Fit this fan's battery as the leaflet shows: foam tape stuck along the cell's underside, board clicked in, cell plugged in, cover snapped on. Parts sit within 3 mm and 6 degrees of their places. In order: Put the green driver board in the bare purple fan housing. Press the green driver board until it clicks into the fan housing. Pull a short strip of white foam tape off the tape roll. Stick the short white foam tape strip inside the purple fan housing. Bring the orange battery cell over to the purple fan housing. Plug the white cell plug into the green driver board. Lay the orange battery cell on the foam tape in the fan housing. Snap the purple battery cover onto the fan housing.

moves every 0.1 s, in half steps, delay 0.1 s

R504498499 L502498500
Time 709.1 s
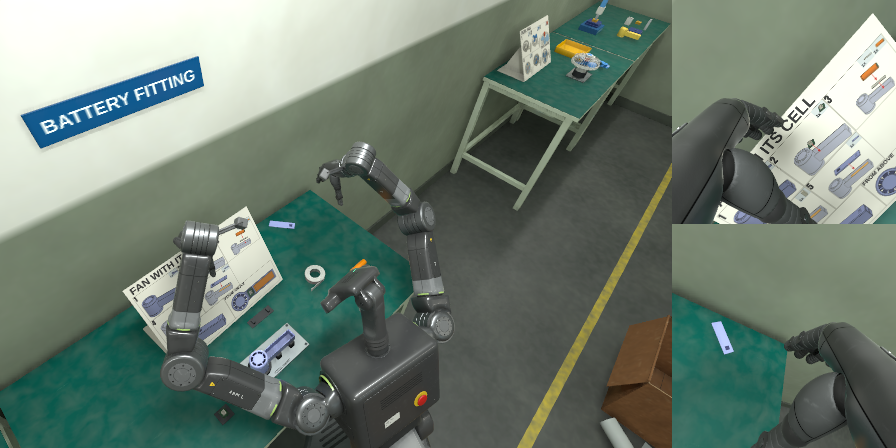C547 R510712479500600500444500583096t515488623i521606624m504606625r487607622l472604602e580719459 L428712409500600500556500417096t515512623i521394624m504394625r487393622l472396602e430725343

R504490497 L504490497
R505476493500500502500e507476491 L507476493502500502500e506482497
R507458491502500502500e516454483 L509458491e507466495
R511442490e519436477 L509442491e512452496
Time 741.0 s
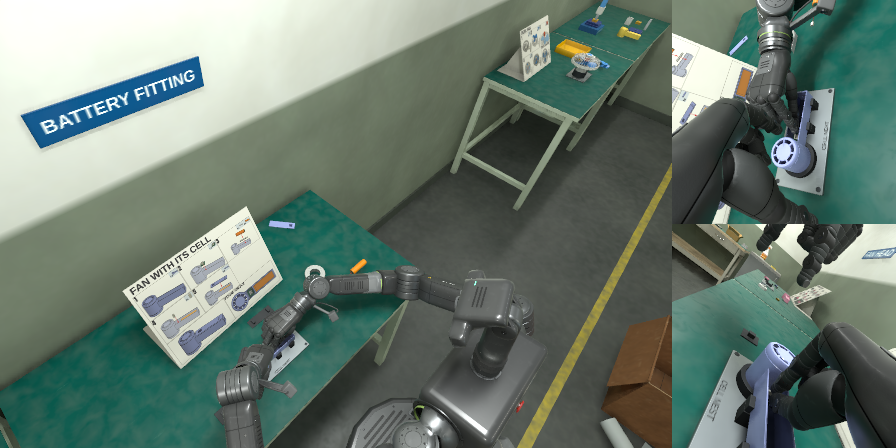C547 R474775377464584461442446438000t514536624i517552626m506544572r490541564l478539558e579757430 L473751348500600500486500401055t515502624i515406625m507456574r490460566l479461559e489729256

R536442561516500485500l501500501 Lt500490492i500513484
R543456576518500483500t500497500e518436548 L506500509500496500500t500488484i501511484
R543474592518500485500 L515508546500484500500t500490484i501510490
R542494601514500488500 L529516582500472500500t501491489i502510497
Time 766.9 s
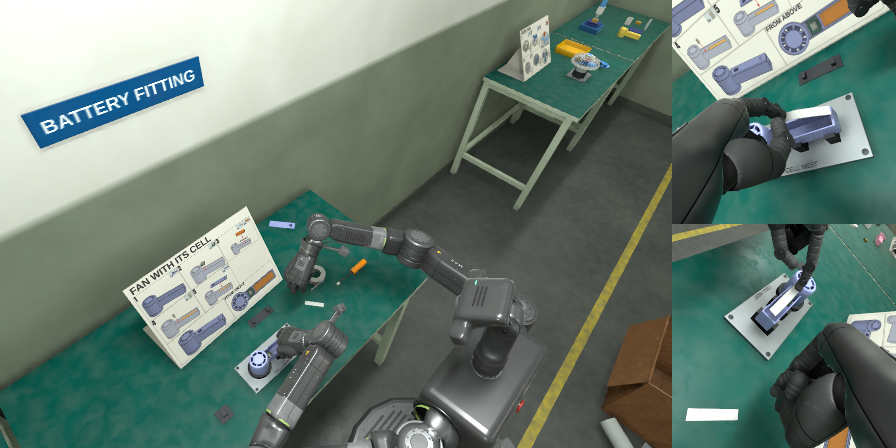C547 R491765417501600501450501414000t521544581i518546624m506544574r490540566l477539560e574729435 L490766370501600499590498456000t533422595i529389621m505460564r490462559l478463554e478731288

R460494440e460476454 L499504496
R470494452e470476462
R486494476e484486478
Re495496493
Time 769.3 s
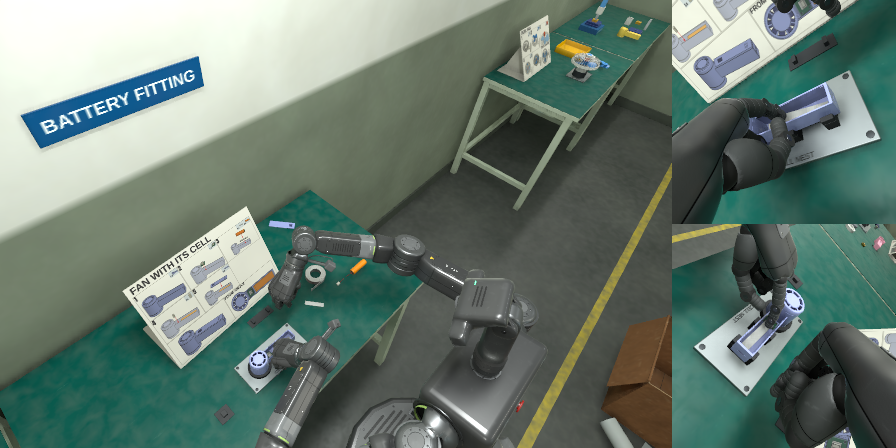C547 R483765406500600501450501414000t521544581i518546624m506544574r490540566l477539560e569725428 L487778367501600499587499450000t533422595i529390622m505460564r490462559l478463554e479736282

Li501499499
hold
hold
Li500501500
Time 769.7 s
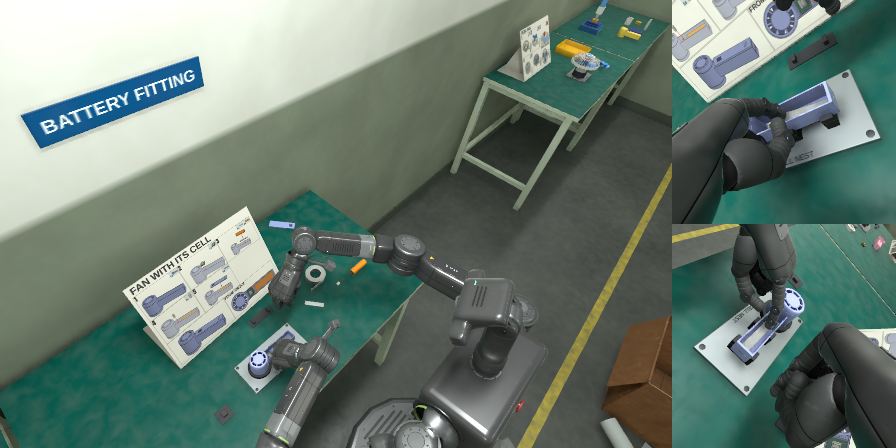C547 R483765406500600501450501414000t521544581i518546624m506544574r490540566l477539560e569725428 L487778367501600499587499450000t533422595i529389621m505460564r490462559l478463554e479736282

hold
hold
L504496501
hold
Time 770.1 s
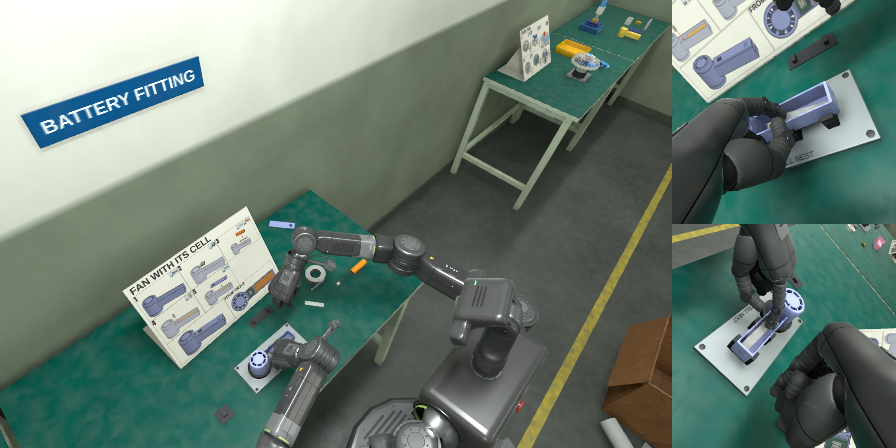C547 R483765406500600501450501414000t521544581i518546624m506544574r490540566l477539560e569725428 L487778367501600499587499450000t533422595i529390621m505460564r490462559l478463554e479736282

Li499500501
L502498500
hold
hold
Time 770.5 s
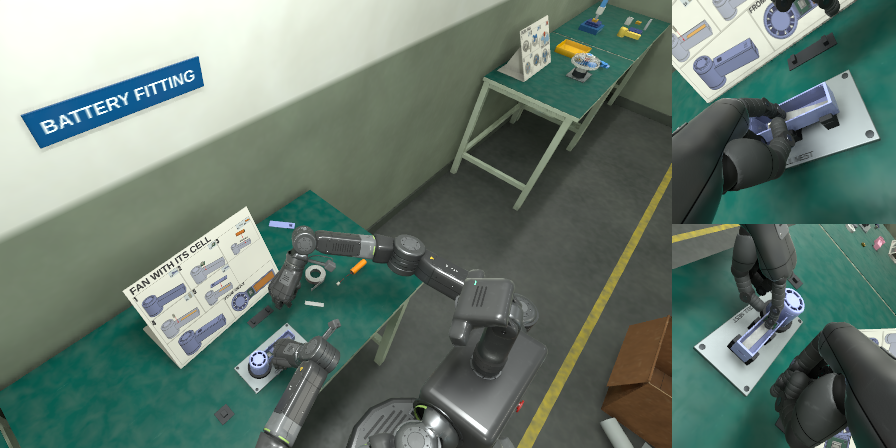C547 R483765406500600501450501414000t521544581i518546624m506544574r490540566l477539560e569725428 L487778367501600499587499450000t533422595i528390622m505460564r490462559l478463554e479736282

hold
L502500500500502500500
L502502500i500500499
L500504498500502500500
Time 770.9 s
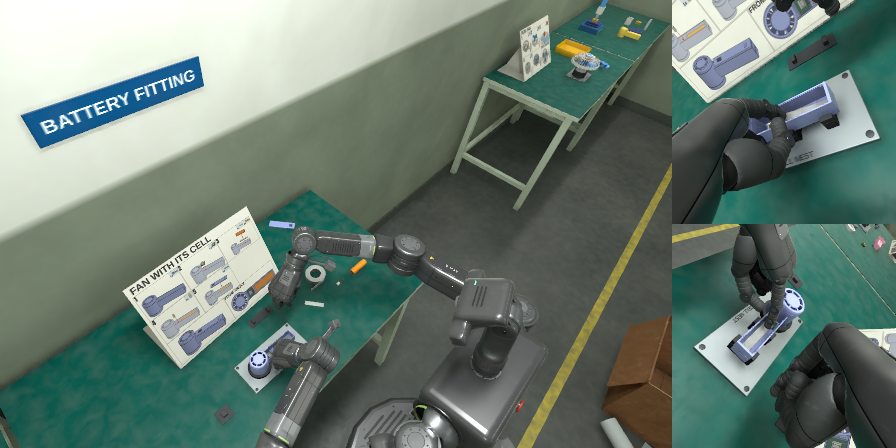C547 R483765406500600501450501414000t521544581i518546624m506544574r490540566l477539560e569725428 L487778367501600499586499450000t533422595i528390622m505460564r490462559l478463554e479736281

L500506500i501499499
L502508500
L502508500e500496498
L502506500
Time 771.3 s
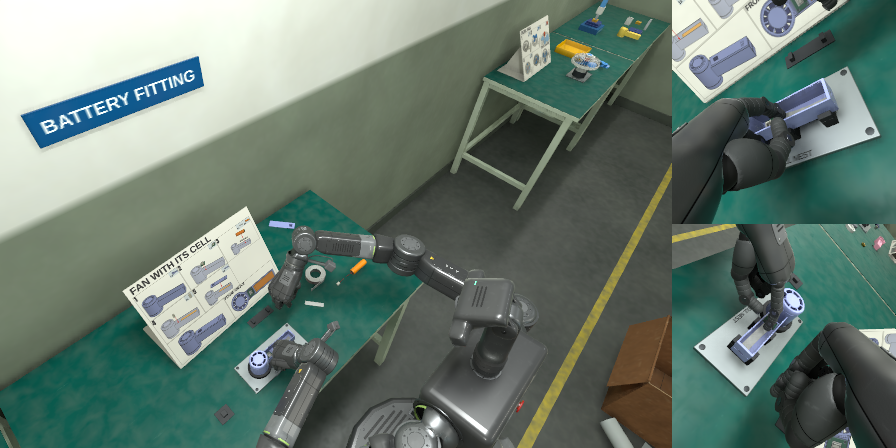C547 R483765406500600501450501414000t521544581i518546624m506544574r490540566l477539560e568725428 L487780367501600499586498449000t533422595i529390621m505460564r490462559l478463554e480736281

L502504500
L504504499
hold
L502500500
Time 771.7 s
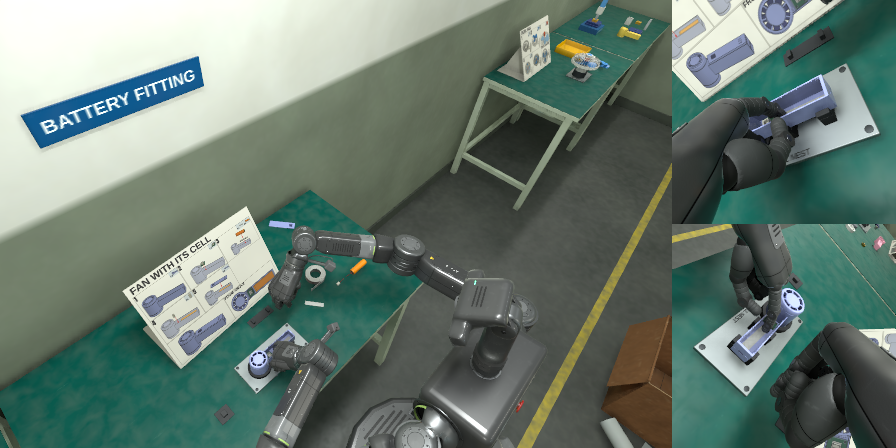C547 R483765406500600501450501414000t521544581i518546624m506544574r490540566l477539560e569725428 L487781367501600499586499449000t533422595i529390621m505460564r490462559l478463554e480736281

hold
Li499501500
hold
Li499501501
R502502486494504503500 Li499502501
R500510462487508508500e515518518
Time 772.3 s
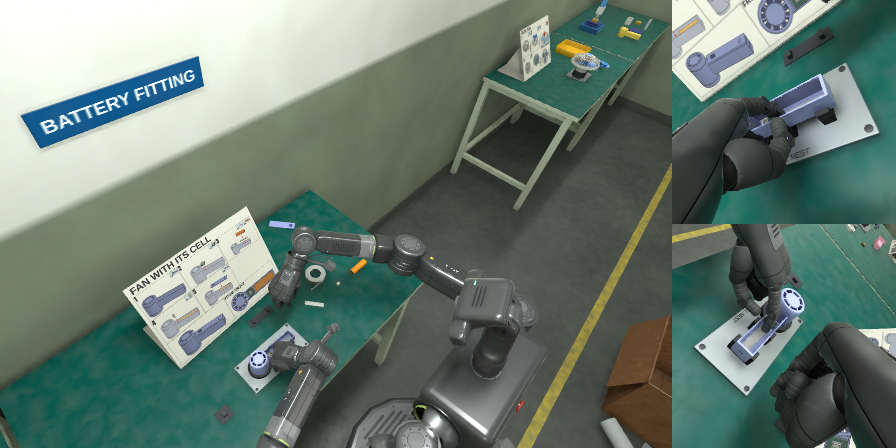C547 R483765406500600500450501414000t521544581i518546624m506544574r490540566l477539560e569726429 L487781367501600499586499449000t533422595i529390621m505460564r490462559l478463554e480736280

R499516441482512513500e520528525 Li500501501
R497518434482514513500
R498520436482514513500
R497520442482514513500 Li499500500
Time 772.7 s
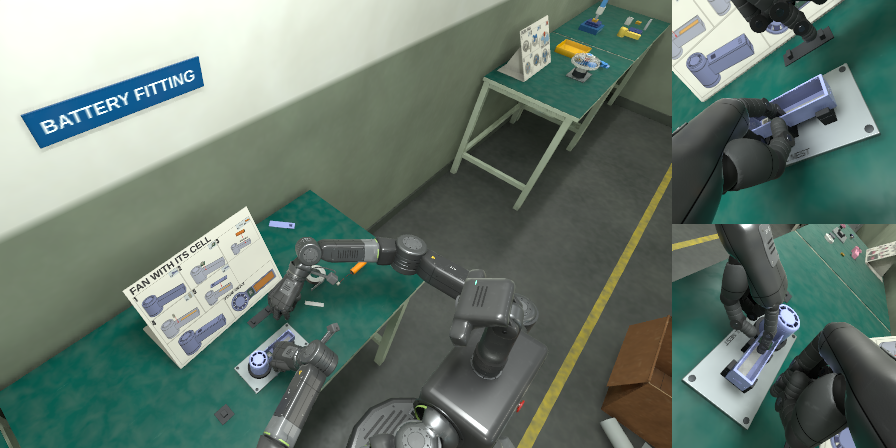C547 R482768393492599489443487419000t521544581i518546624m506544574r490540566l477539560e573732433 L487781367501600500586499449000t533422595i529390622m505460564r490462559l478463554e480736280

R497520454485510510500 Li500499499
R497524470493506505500
R499526482 Li500500499
R500526488 Li500501500
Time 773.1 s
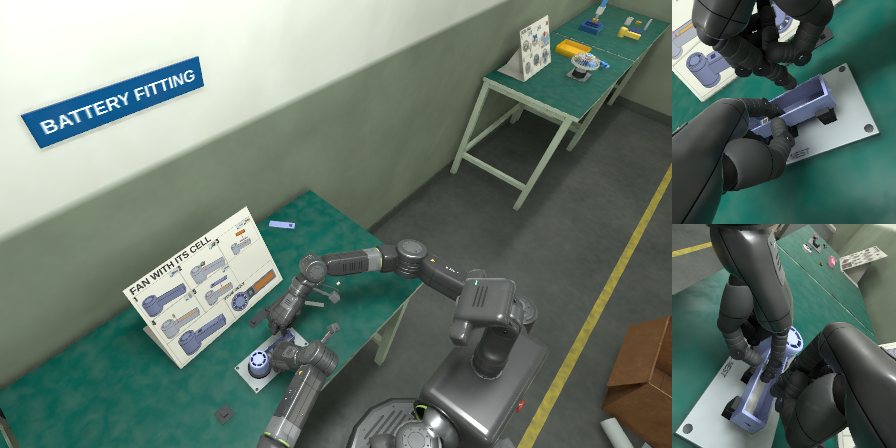C547 R480773385486597482439477424000t521544581i518546624m506544574r490540566l477539560e574738433 L487781367501600499586499449000t533422595i529389621m505460564r490462559l478463554e480736280

R501522494
R500518498 Li500502501
R502518500
R502514500
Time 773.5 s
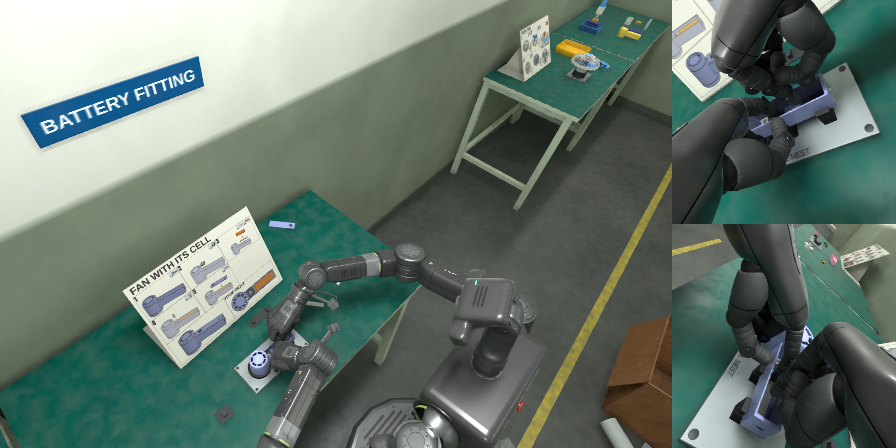C547 R480778383486597482439477424000t521544581i518546624m506544574r490540566l477539560e574741432 L487781367501600499586499449000t533422595i529390621m505460564r490462559l478463554e480736280

R502510500
R504508499
R504506499
R504504499 Li499502501
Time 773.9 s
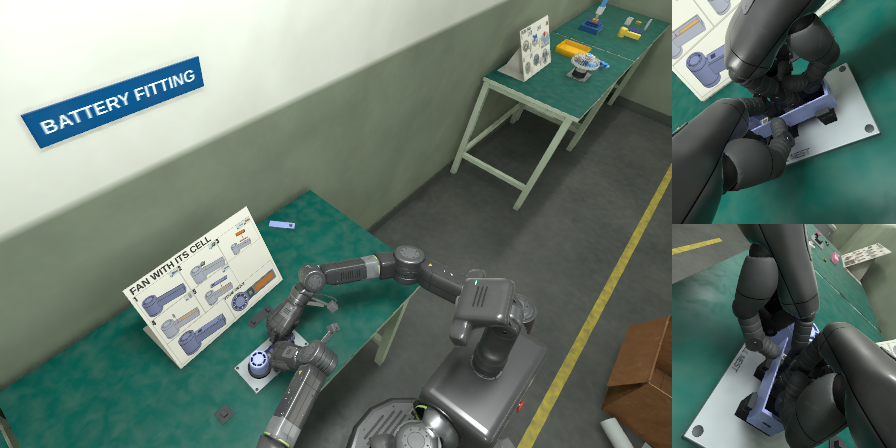C547 R480781383486597482439477424000t521544581i518546624m506544574r490540566l477539560e574742432 L487781367501600499586499449000t533422595i529390621m505460564r490462559l478463554e480736280

R504506499
hold
Ri500501501
Li500502501
Ri499503501
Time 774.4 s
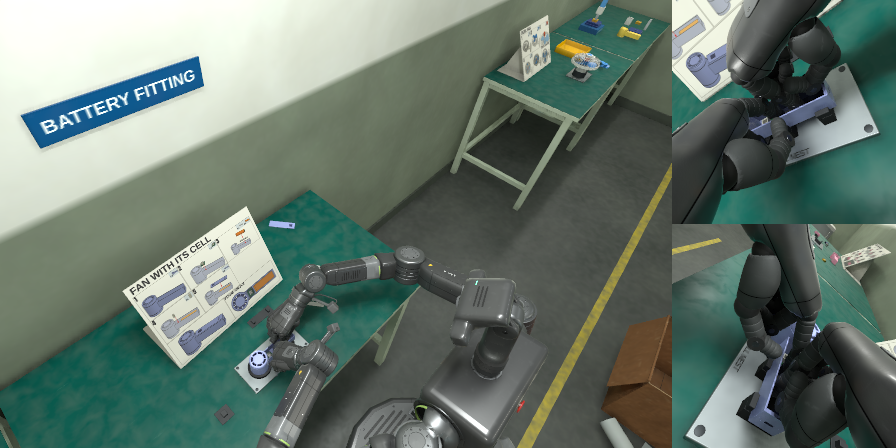C547 R480781383485597482439477424000t521544581i518546624m506544574r490540566l477539560e574742432 L487781367501600499586499449000t533422595i528390621m505460564r490462559l478463554e480736280

hold
Ri499503501 L502496500
L502492500
R502506500 L500488498
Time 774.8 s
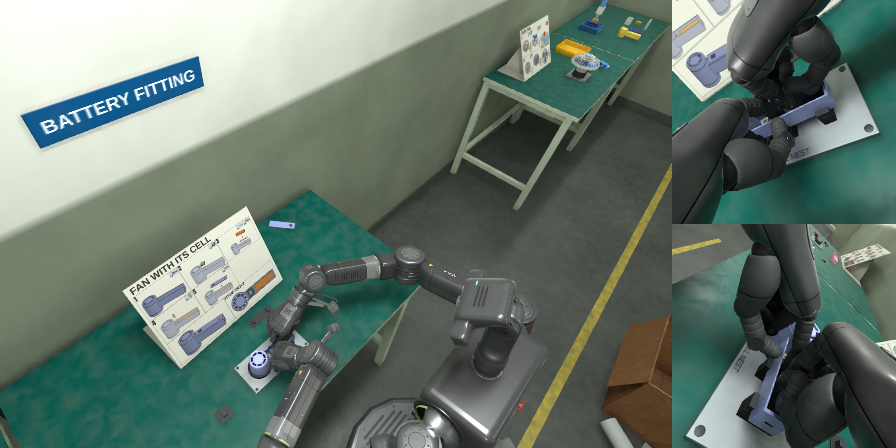C547 R480781383485597482439477424000t521544581i517547624m506544574r490540566l477539560e574742432 L487781367501600499586499449000t533422595i529390621m505460564r490462559l478463554e480736280

Re498496500 L500484498i500502501
Ri499504501 L502482498
L502478498
R502498500 L500470498i499500500
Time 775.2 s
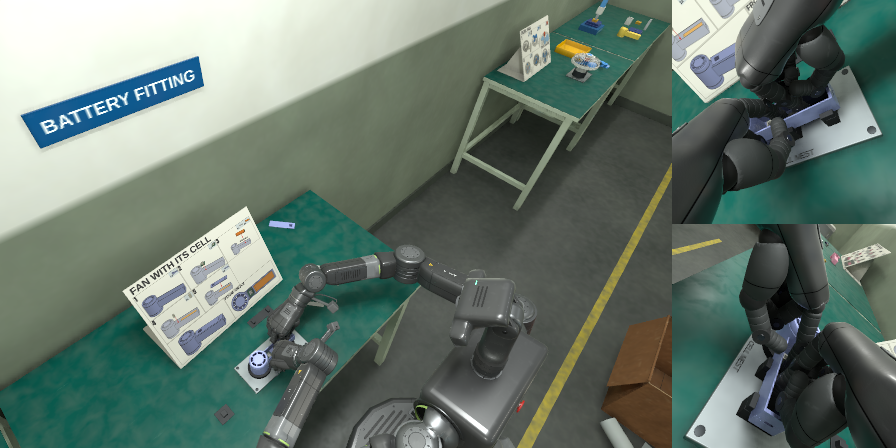C547 R480781383486597482439477424000t521544581i517546624m506544574r490540566l477539560e574741432 L487778367501600499586499449000t533422595i529392622m505460564r490462559l478463554e479734280

R504490501 L495462497500502500500i500499499
R504482501i499505502 L491450491500512502500i500498499
R504472501i499505502 L485438484500522502500
R505466503 L482426477500528502500
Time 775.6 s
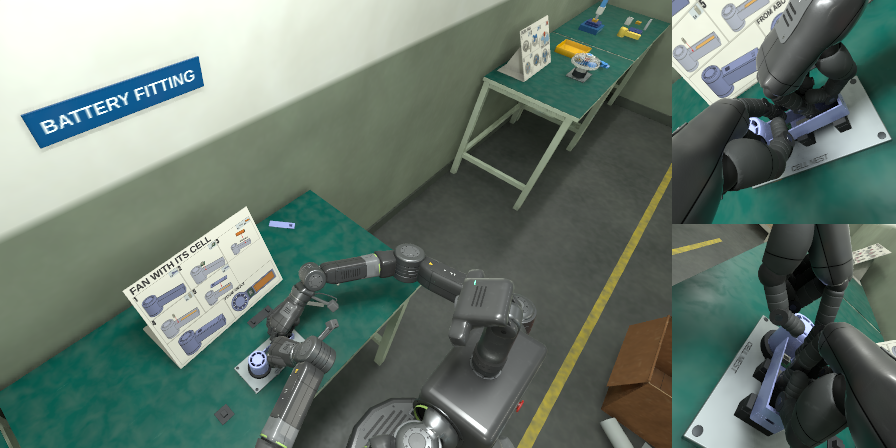C547 R480778384486597482439477424000t521545581i517551625m506544574r490540566l477539560e574740433 L484769365501600499582499442000t533422595i528391622m505460564r490462559l478463554e480730276

R505462507i500499500 L480424477502528502500
R507460521504496497500i500497499 L485448484502518502500
R508462535507494495500 L495478495500508500500
R507470556515488490500
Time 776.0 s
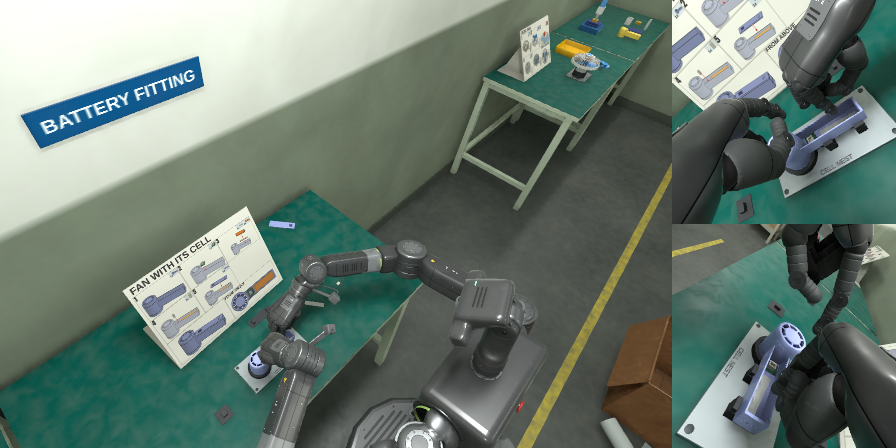C547 R481771387488598484440480422000t521545581i517548625m506544574r490540566l477539560e574735434 L481758361500600500573500432000t533422595i529390621m505460564r490462559l478463554e482727269

R507474572520484487500e479450481
R509476580522482484500e473438472
R510476575522482486500e470442466
R508482549515488492500
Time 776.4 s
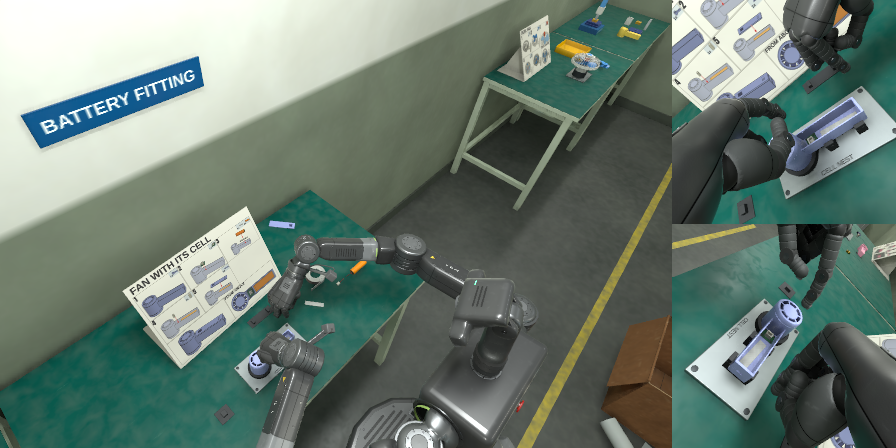C547 R482766403498600498449497414000t521545581i517548625m506544574r490540566l477539560e570725429 L481758361500600500573500432000t533422595i529390621m505460564r490462559l478463554e482727269

hold
hold
hold
Lt500502502m500500501
Lt499516516i499501501m500501513
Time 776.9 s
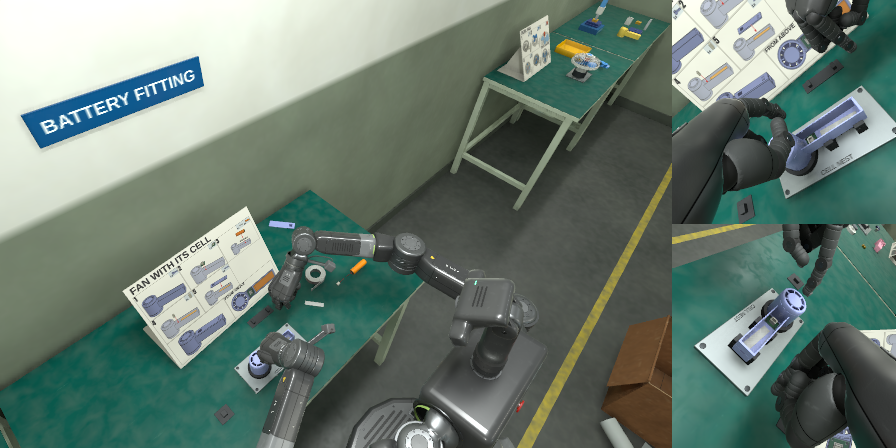C547 R483766406500600500451500413000t521545581i517548625m506544574r490540566l477539560e569723428 L481758361500600500573500432000t533422595i529390621m505460564r490462559l478463554e482727269

Lt494543529i497503502m500490540r500500502l500499501
Lt489569529i496504503m500459557r500499503l501499503
Lt486573514i496503502m501436547r500498506
Lt487553500m501443522l501499504
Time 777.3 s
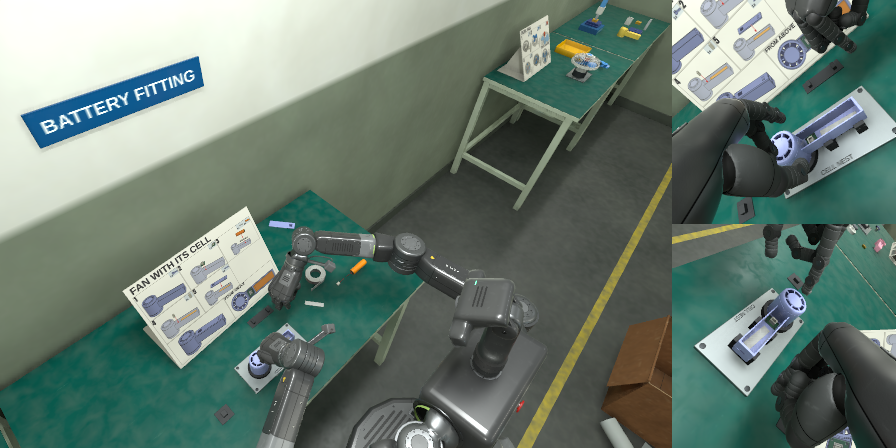C547 R483766406500600500451500413000t521545581i517548625m506544574r490540566l477539560e569723428 L481758361500600500573500432060t524485628i525393624m506426622r490462562l478462557e482727269

Lm500470503
Lm500489499
Lr500499501
hold
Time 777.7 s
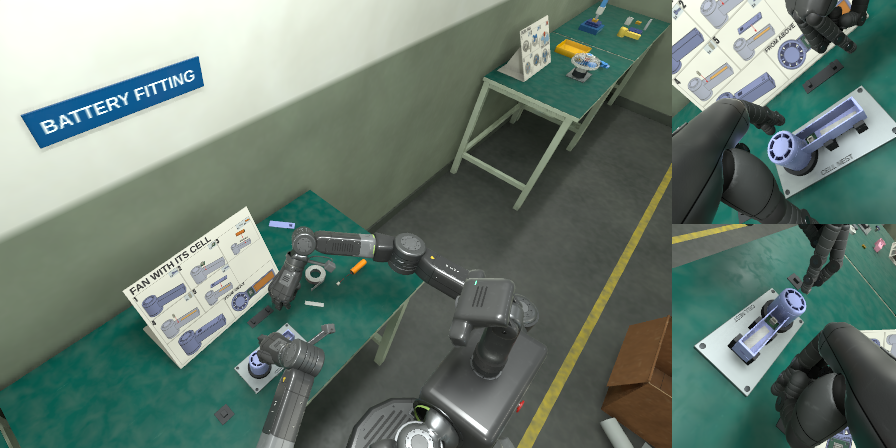C547 R483766406500600500451500413000t521545581i517548625m506544574r490540566l477539560e569723428 L481758361500600500573500432096t516512623i524394624m506394625r490460566l479461559e482727269

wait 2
Rt500500502i500503501
Rt499498517i498517504
Rt497481538i497537504
Rt495458541i498547500l501500500
Rt496447525i500541495
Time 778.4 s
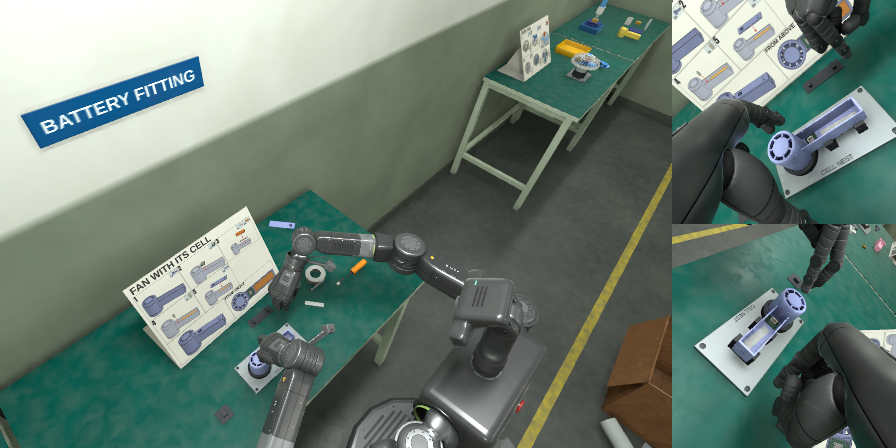C547 R483766406500600500451500413006t519537608i515573629m506544574r490540566l477539560e569723428 L481758361500600500573500432096t515512623i524394624m506394625r490460566l479461560e482727269

Rt498461507
Rt499481498
Rt499493498i500506498
hold
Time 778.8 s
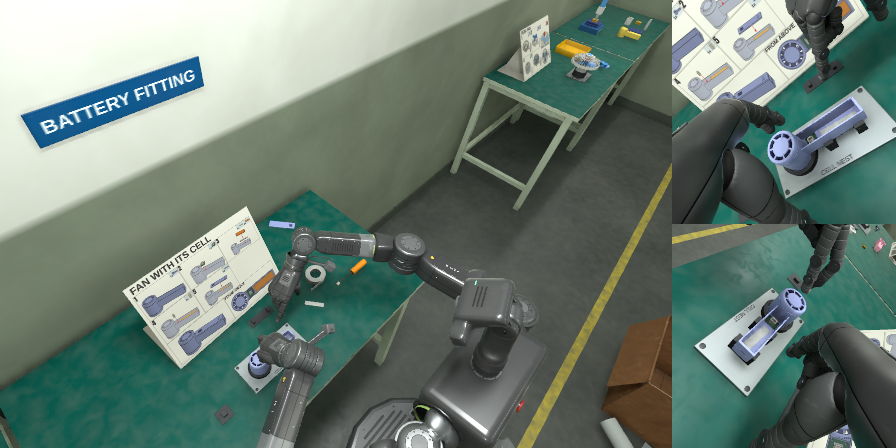C547 R483766406500600500451500413067t516491624i515601625m506544574r490540566l478539560e569723428 L481758361500600500573500432096t515512623i524394624m506394625r490460566l479461560e482727269

hold
Rt500499500
hold
R514496510500502500500t500509502i500496501 Lt500491501i500504501m500504500
R543494538500508500500t500512502i500490501 Lt500486501i500510501m500509500
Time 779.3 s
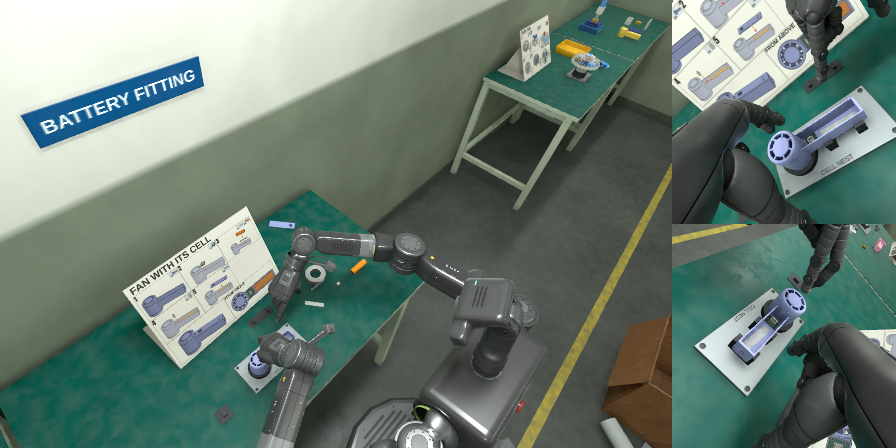C547 R483766406500600500451500413070t515488623i515603625m506544574r490540566l478539560e569723429 L481758361500600500573500432096t516512623i524394624m506394625r490460566l479461560e482727269

R573490563498512502500t500511501i500489500 Lt499484501i500512501m500512500
R589488577496516503500t500511500e596502596 Lt499487500i500512500m500512500
R589488577496516503500t500509499i500492499e598500581 L512498512t500486500i500512500m500512500
R587490573498516502500t500510500i500489500e596500568 L529498544t500485500i500512500m500512500
